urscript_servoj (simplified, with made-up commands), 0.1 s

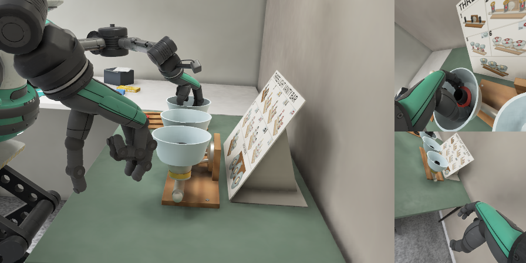R joints 111 100 -73 104 116 -83 -35, 424 -441 233, 1 -1 -100, 74 67 0, 62, tips 14 8 124, 23 85 125, 6 85 126, -10 40 66, -22 39 60. L joints 108 61 -90 122 55 -109 106, 506 279 126, 1 8 -100, -60 -80 -7, 48, tips 15 -12 124, 24 -75 126, 6 -76 125, -10 -43 56, -22 -41 51. Torso joints 156. Base. Camera 534 -945 457, 0 95 -30, 100 2 6
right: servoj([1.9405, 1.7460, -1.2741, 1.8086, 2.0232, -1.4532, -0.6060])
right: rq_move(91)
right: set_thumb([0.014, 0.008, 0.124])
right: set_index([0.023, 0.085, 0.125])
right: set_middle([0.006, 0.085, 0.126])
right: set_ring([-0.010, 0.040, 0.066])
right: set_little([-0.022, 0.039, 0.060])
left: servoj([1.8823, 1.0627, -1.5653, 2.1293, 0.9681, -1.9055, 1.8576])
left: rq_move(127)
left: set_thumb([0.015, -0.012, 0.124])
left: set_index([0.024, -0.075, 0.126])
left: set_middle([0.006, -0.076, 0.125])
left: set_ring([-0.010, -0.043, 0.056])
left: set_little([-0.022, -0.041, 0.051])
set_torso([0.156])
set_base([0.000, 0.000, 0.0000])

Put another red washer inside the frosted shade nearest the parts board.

right: set_thumb([0.015, 0.008, 0.124])
right: set_ring([-0.010, 0.041, 0.065])
right: set_little([-0.021, 0.039, 0.060])
left: servoj([1.8829, 1.0608, -1.5645, 2.1281, 0.9694, -1.9080, 1.8576])
left: rq_move(166)
left: set_thumb([0.015, -0.018, 0.124])
left: set_index([0.024, -0.071, 0.125])
left: set_middle([0.006, -0.074, 0.125])
left: set_little([-0.021, -0.041, 0.052])
set_base([0.000, 0.000, -0.0001])
